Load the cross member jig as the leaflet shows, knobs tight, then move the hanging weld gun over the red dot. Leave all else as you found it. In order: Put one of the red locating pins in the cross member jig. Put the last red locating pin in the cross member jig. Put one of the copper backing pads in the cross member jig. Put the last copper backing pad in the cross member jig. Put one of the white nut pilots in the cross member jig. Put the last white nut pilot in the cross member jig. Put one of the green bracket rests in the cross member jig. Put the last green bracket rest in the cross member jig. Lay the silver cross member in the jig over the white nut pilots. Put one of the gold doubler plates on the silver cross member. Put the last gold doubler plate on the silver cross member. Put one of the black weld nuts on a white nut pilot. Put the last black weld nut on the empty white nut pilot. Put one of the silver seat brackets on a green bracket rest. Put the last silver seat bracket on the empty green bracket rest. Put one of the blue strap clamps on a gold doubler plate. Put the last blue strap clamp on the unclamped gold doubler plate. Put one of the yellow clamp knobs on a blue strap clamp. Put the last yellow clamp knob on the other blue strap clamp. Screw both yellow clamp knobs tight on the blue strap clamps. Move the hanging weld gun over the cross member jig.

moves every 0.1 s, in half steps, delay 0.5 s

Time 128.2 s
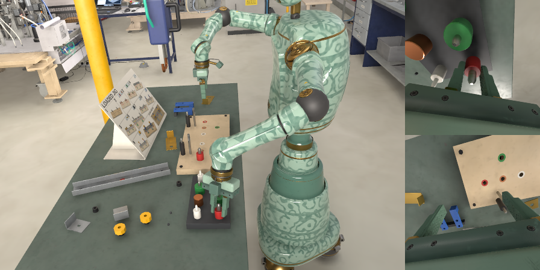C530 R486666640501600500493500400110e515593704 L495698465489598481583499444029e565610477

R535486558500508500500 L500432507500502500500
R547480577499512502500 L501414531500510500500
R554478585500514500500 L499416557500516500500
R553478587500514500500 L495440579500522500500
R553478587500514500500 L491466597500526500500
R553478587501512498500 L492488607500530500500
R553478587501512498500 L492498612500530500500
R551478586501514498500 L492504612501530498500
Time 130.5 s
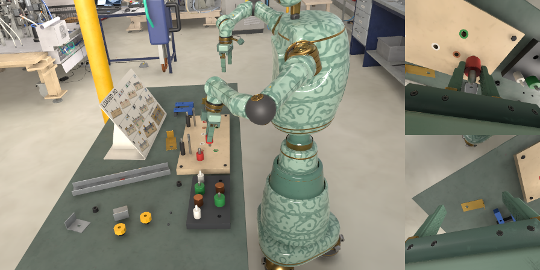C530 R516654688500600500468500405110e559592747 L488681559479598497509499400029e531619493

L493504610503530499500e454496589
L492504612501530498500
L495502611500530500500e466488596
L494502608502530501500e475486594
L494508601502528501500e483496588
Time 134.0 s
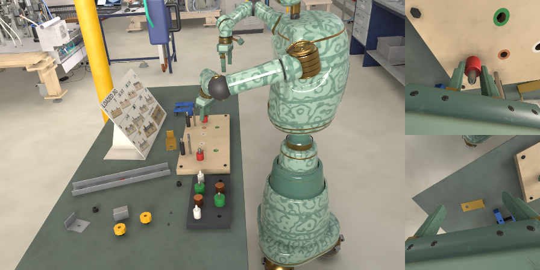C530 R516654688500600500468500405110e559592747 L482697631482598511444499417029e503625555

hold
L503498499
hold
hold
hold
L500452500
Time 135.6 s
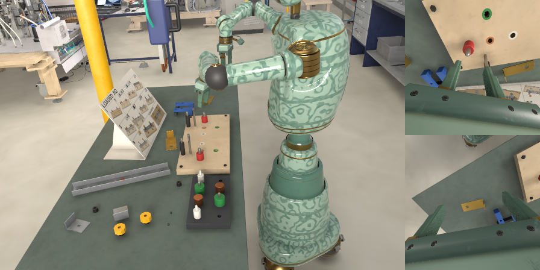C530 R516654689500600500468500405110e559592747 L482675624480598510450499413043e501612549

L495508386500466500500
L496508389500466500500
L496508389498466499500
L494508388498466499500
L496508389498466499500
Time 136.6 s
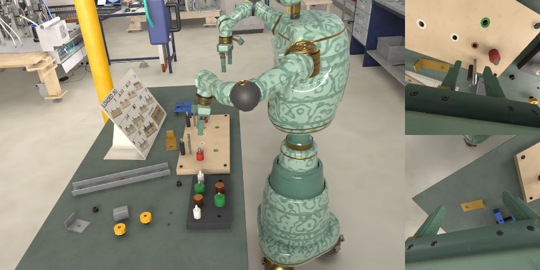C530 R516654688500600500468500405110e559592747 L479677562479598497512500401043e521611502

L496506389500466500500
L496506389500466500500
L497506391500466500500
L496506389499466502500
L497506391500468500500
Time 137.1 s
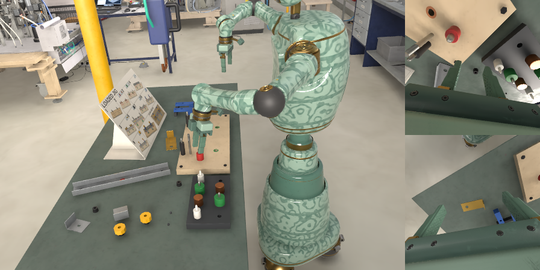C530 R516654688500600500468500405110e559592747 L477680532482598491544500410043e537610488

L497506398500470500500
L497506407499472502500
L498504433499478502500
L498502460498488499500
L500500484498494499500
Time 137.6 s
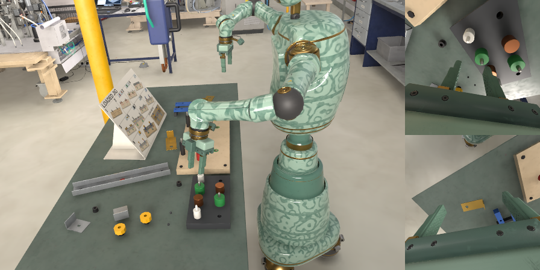C530 R516654688500600500468500405110e559592747 L476682500485598486570500429043e549610482

hold
L500498500
hold
L502504501
L508522502499502502500
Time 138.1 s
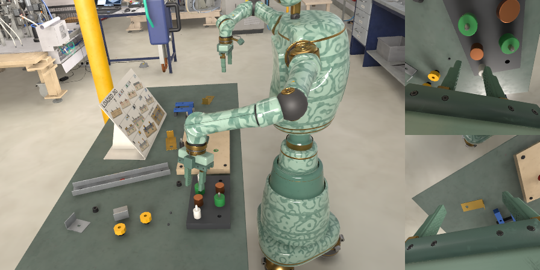C530 R516654688500600500468500405110e559592747 L475683482489598483583500444043e551610481

L512538503
L509544501499500502500
L504544500
L502542501
L500536500
L500520500
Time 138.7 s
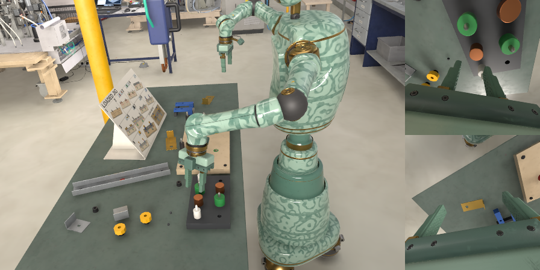C530 R516654688500600500468500405110e559592747 L476685482488598483583500444043e552611481

hold
L500498500
hold
hold
hold
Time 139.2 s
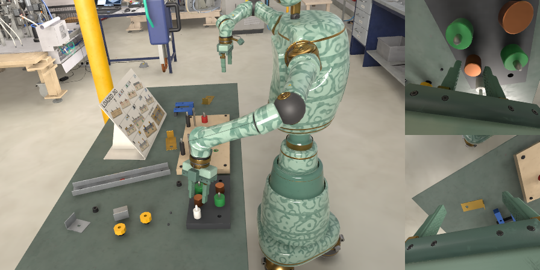C530 R516654688500600500468500405110e559592747 L477697482488598482583500444043e550614482

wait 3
L500498500500500500460
L500498500500500500460
L500500500500500500460
hold
hold
L502498501500500500467
hold
L500498500
hold
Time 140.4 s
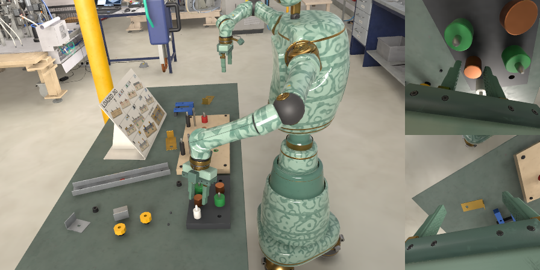C530 R516654688500600500468500405110e559592747 L477698482488598482583500444043e550614482

hold
L502466501
L500432507
L503418530500506500500
L502424555500510500500
L502440575500514500500
L502460592501516498500
L502478599499518497500
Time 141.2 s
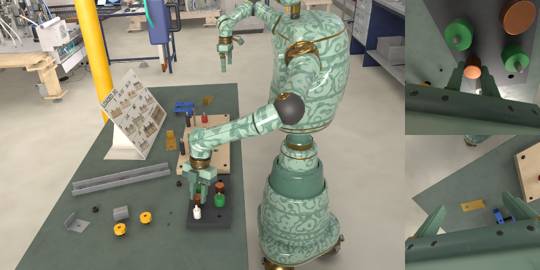C530 R516654688500600500468500405110e559592747 L477695482488598482583500444031e551613481

L502488603500520500500e467496513
L501492605500520500500
L502494603501518498500
L503496604501518498500
L502496606502520501500
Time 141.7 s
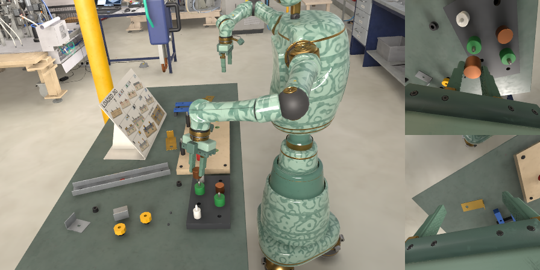C530 R516654688500600500468500405110e559592747 L477678498486598484577500436031e551609481

L502494603500520500500
L502496603501518498500
L501504600501518498500
L502516599502518501500
L502538583502514501500
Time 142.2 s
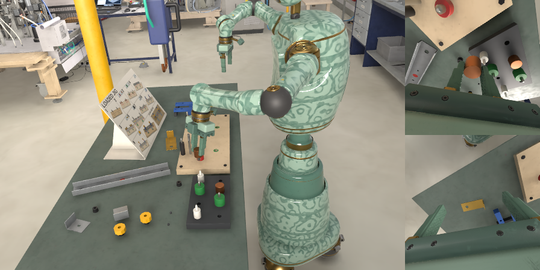C530 R516654688500600500468500405110e559592747 L478676527484598486564500423031e540610486

L502554567500512500500
L502550540500508500500
L501536517502504501500
L501518503
hold
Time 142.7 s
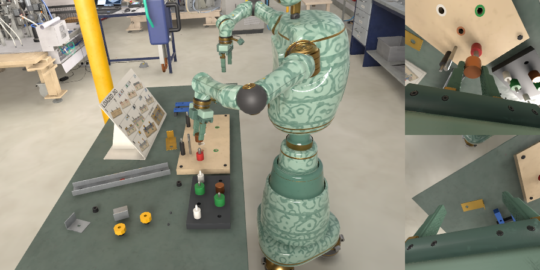C530 R516654688500600500468500405110e559592747 L478678555482598489549500413031e524612498

L500498500
hold
L500498500
L501506498498500499500
L501516498
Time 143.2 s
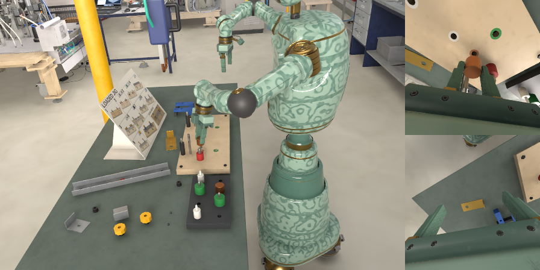C530 R516654688500600500468500405110e559592747 L478689565481598491544500410031e519619506

L502518501
L502516501
L501516498
L501518498
L500518500499500502500
L500514500
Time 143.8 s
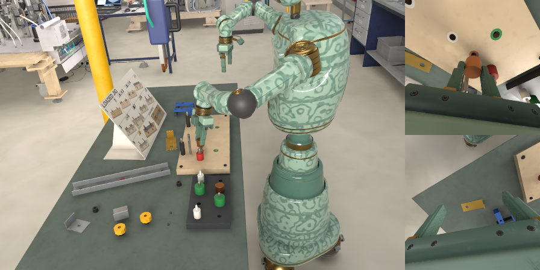C530 R516654688500600500468500405110e559592747 L478691565482598490544499410031e518619506

L500508500
hold
hold
L500500500500500500514
hold
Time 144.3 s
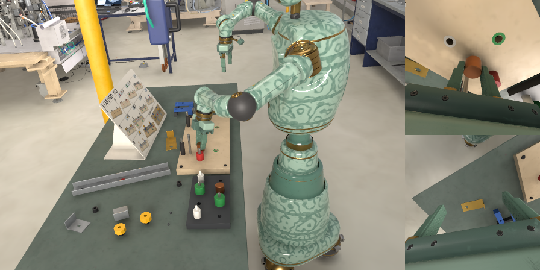C530 R516654688500600500468500405110e559592747 L478696565481598490544499410031e518622507

hold
hold
hold
hold
L501466498
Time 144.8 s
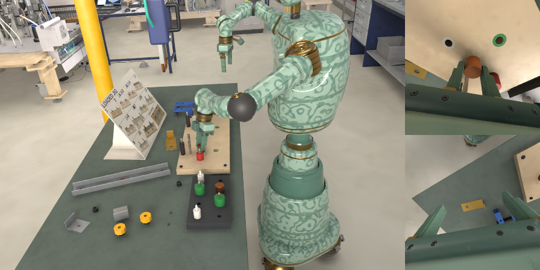C530 R516654688500600500468500405110e559592747 L478697565481598490544499410044e518623507

L504434493
L510434467500492500500
L518450434500486500500
L521470410500482500500
L523488402501478498500
L524496400501476498500
L525498399498478499500
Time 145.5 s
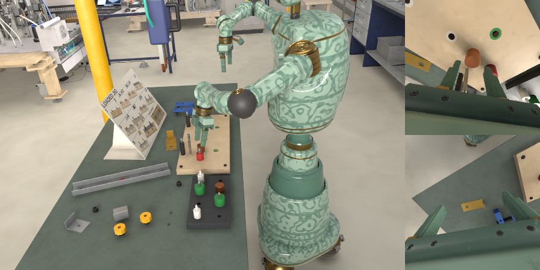C530 R516654688500600500468500405110e559592747 L479689564481598490544499410045e519619506

L525498399498478499500
L525498399500478500500
L526498397500478500500
L524498400500478500500
L522498404500478500500
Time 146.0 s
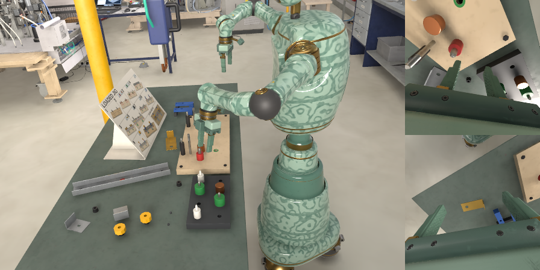C530 R516654688500600500468500405110e559592747 L484683538484598487561500421045e534613490

L522498408498480499500
L518498430498484499500
L513498454500488500500
L504498477
L501500494
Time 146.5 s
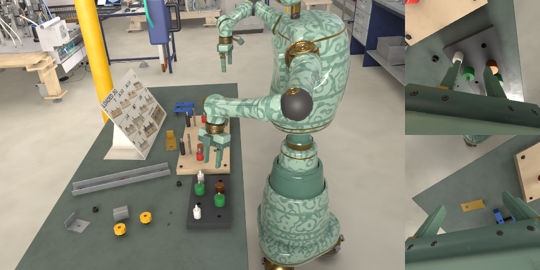C530 R516654688500600500468500405110e559592747 L491683510487598484576500435045e555610479

hold
hold
L507522504497500501500
L511542504
L510548503
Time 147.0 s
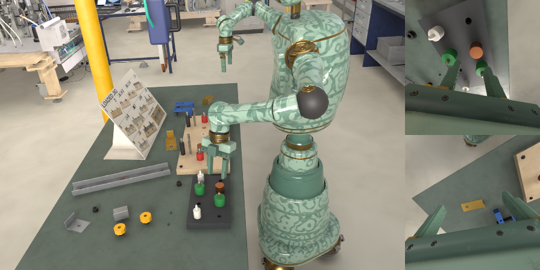C530 R516654688500600500468500405110e559592747 L494682496489598483583500444045e564608477

L504544500
L502542501
L500536500
L500520500
L500506500
hold
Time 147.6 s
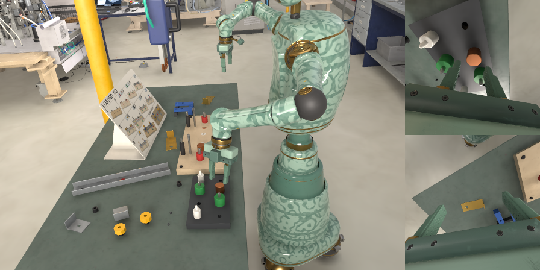C530 R516654688500600500468500405110e559592747 L496690496489598482583499444045e563609477

hold
L500500500500500500460
L500500500500500500460
L502498501500500500460
hold
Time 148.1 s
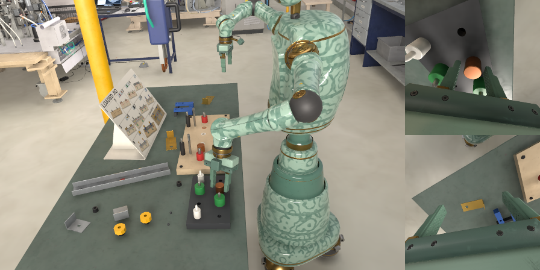C530 R516654688500600500468500405110e559592747 L496698496488598482583499444045e561611478

hold
hold
L500498500
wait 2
L502466501
L501434510500502500500
L496436542500510500500
L492456577500520500500
L487476597500524500500
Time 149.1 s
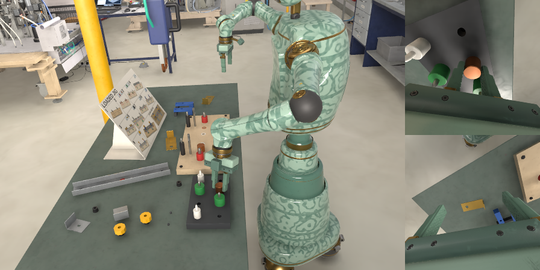C530 R516654688500600500468500405110e559592747 L496698496489598482583499444031e561611478

L485490605500526500500e439506517
L486496606500528500500e430506524
L488496607500528500500e430512528
L490498608501526498500
L487498608500526500500
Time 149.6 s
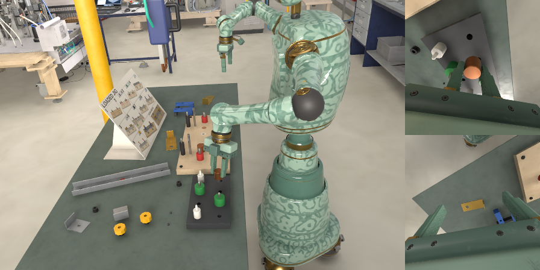C530 R517654688500600500468500405110e559592747 L495686505487598483578499437031e561610478

L487498608502528501500
L489498609503528499500
L488496607500528500500
L488496607500528500500
L488496607502528501500
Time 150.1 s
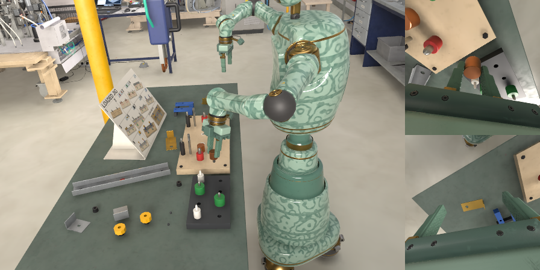C530 R516654688500600500468500405110e559592747 L492685535483598486560499420031e542613485

L488496607502528501500
L488496607503526499500
L488496607503526499500
L487496608502528501500
L488498607502528501500
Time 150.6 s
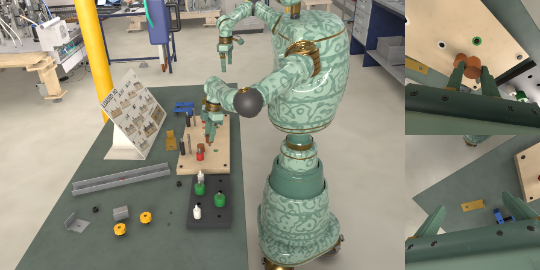C530 R516654688500600500468500405110e559592747 L488685565481598491536499407031e521616502

L488502602500526500500
L490508592502524501500
L494518561502516501500e493520551
L498524527502508501500
L499516506
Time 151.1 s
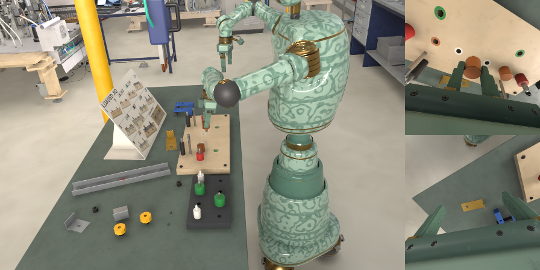C530 R516654688500600500468500405110e559592747 L484685595479598497511499401031e507617526

hold
hold
hold
L497504501
L496512500498500499500
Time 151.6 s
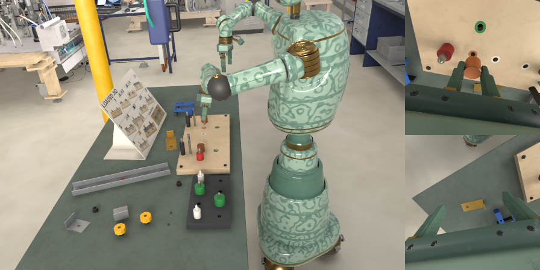C530 R516654689500600500468500405110e559592747 L482689615479598501493499400031e503620544

L496516500
L498516499
L503518499
L503518499
L500518500
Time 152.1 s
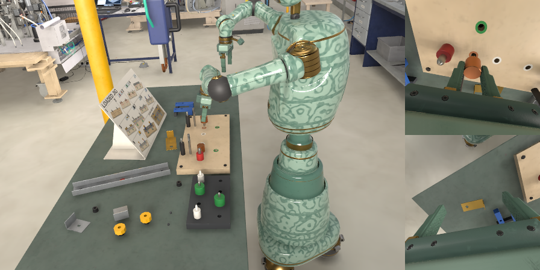C530 R516654688500600500468500405110e559592747 L482690615479598501493500400031e503621544

L500516500
hold
L500502500
hold
hold
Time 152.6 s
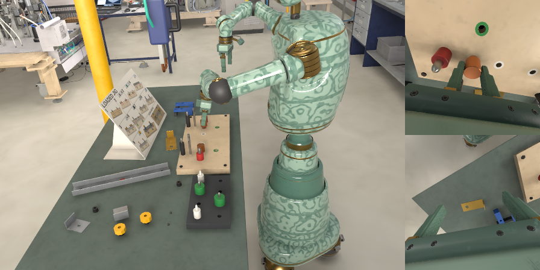C530 R516654688500600500468500405110e559592747 L482695615479598500493499400031e503624545

L500500500500500500514
hold
hold
hold
L503500499
hold
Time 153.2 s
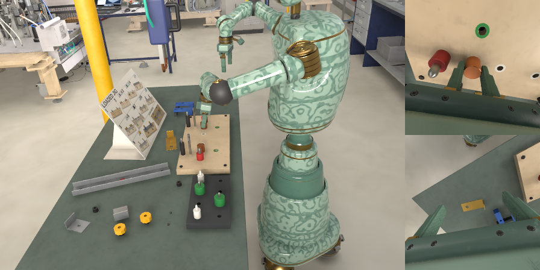C530 R516654688500600500468500405110e559592747 L482698615479598501493499400031e504625545

hold
hold
L499468497
L499436490500496500500
L500434461500488500500
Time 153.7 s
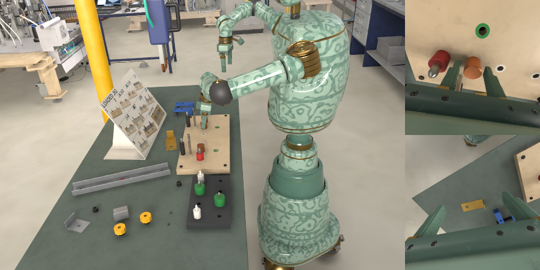C530 R516654688500600500468500405110e559592747 L482698615479598501493499400045e504625545

L501446428500480500500e508472435
L497462407500474500500
L496472400500470500500
L497476398498470499500
L496476397498470499500
L497478398498470499500
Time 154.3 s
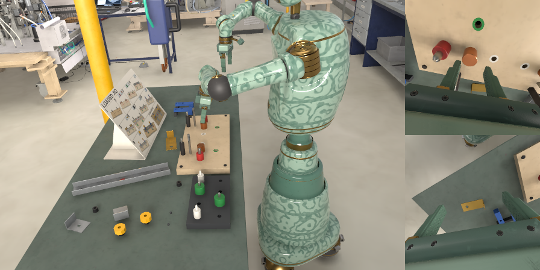C530 R516654689500600500468500405110e559592747 L481688612479598500497499400045e503619541

L498478397498470499500
L498476397500470500500
L497478398500470500500e553494434
L497488398498470499500
L497500396498468499500
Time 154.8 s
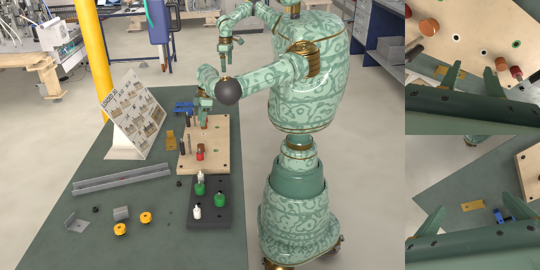C530 R516654688500600500468500405110e559592747 L480679585480598495524500403045e510613518

L497512398500470500500
L497520398500470500500
L496522400500470500500
L498522401498470499500
L498522406497472501500
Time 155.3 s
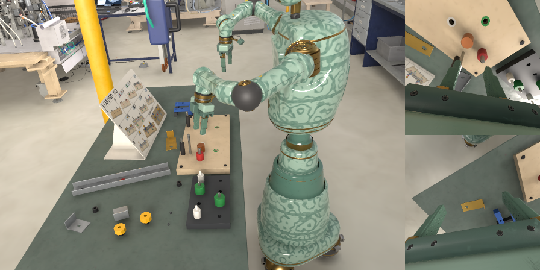C530 R516654688500600500468500405110e559592747 L479674556482598489550500414045e523610499

L497520415499474502500
L499514434500480500500
L499508458500488500500
L500504481
hold
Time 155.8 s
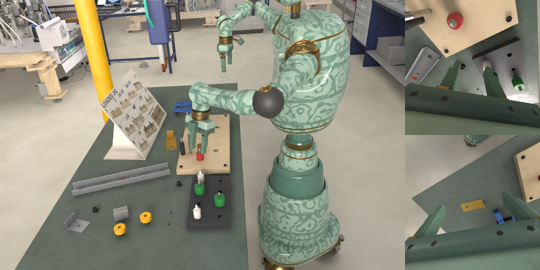C530 R516654688500600500468500405110e559592747 L478679528487598485573499432045e537611488

hold
L508520502499500502492
L512542503496498502500
L509548501
L504544500
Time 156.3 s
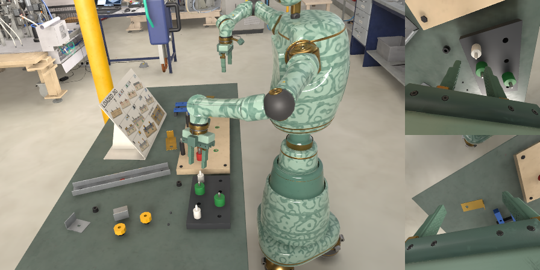C530 R516654688500600500468500405110e559592747 L477683513489598483583499444045e543611484

L502540501
L500536500
L500520500
hold
hold
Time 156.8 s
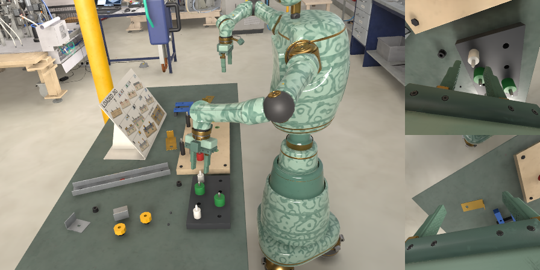C530 R516654688500600500468500405110e559592747 L479690513488597481583499445045e543614485

hold
L500500500
hold
hold
hold
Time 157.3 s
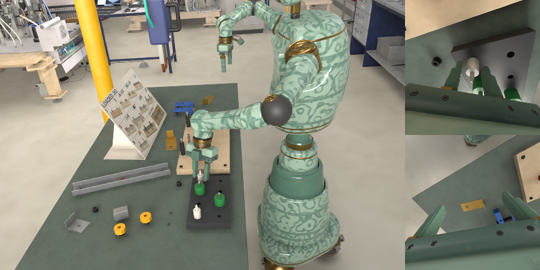C530 R516654688500600500468500405110e559592747 L479697513488597481583499445037e542617486

L500498500500500500463
hold
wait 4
L502466501
L502432508500502500500
L502426536500508500500
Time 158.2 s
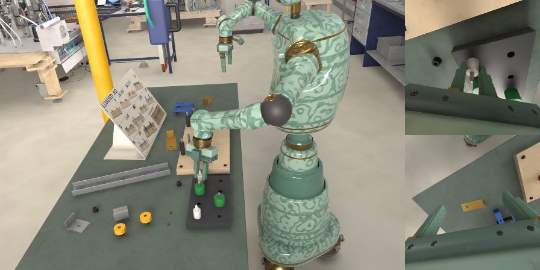C530 R516654688500600500468500405110e559592747 L479697513488597481583499445023e542617486

L501438568500516500500
L500452591500522500500
L501464600501522498500
L500470602501522498500
L500476602500524500500
L502486603500524500500
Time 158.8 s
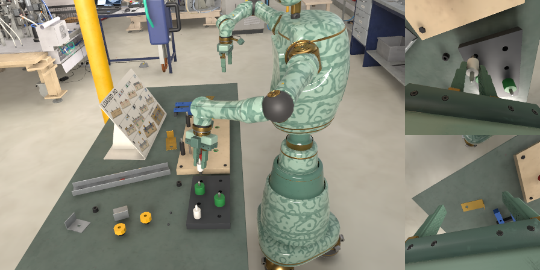C530 R517654688500600500468500405110e559592747 L479685518487597482581500441023e543613485

L502498603501524498500
L499512604503524499500
L499526599502522501500
L500534595500522500500
L500540586501520498500
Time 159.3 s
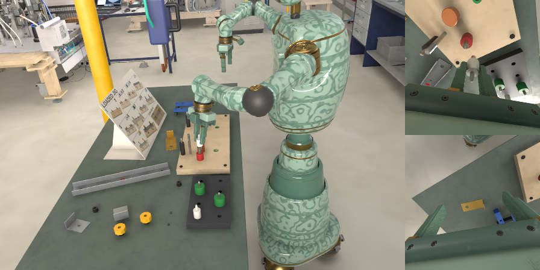C530 R516654688500600500468500405110e559592747 L479676546484598485566499425023e530612493

L501540557502512501500
L501536526502506501500
L501522505
hold
hold
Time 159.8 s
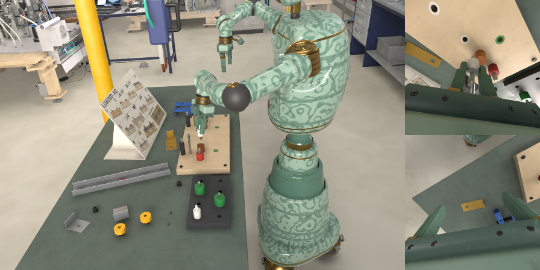C530 R516654688500600500468500405110e559592747 L479683574482598489548499412023e514615511

hold
L500504500499500502500
L500512500
L502516501
L502518501
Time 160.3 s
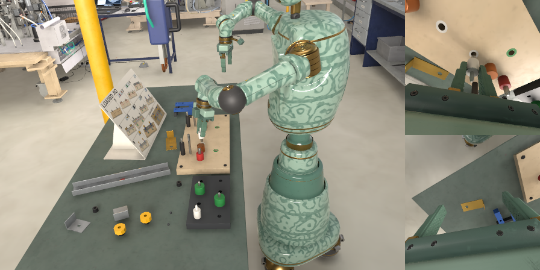C530 R516654688500600500468500405110e559592747 L479689579481598490544500410023e511620517

L503518499
L500518500501500503500
L500518500
L500516500
hold
L498502499
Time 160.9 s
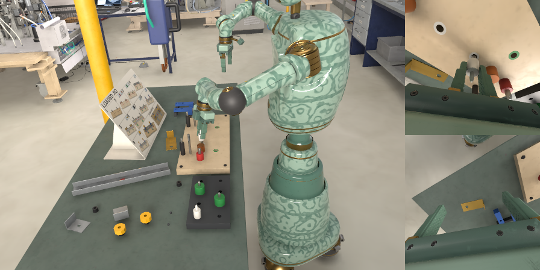C530 R516654688500600500468500405110e559592747 L479693580481598490544499410023e512622518

hold
hold
L498500499500500500514
hold
L500500500
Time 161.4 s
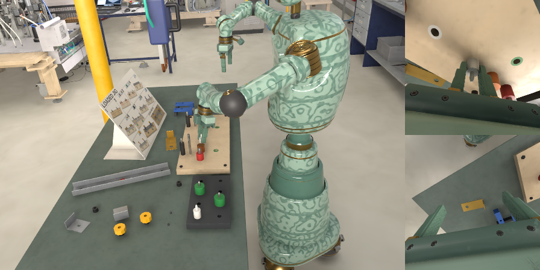C530 R516654688500600500468500405110e559592747 L480697580480597490544500410023e512624518

hold
hold
hold
hold
L500456500
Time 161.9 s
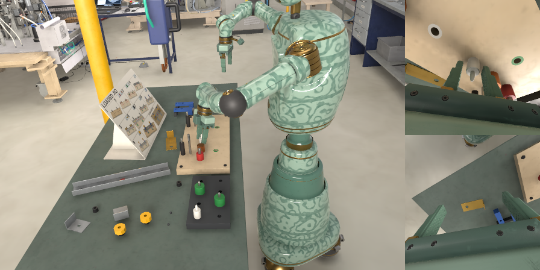C530 R516654688500600500468500405110e559592747 L479697579480598490544500410037e512624518

L500416496
L501414475500498500500
L501434452500494500500
L499448427500490500500
L497458407498488499500
L497468398498486499500
